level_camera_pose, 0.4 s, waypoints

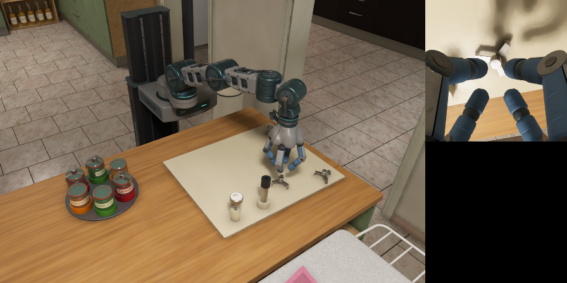R 238 746 914, 2 100 -2, 90 -3 -43, 33, tips 0 -26 157, 26 0 157, 0 26 157, -26 0 157. Base. Camera 847, 0 58 81, 100 0 0
R559686478502600498590497457033t500500500i500500500m500500500r500500500 B500500500

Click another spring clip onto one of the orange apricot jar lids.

R559695478502600497590497457034i500500499r499500500
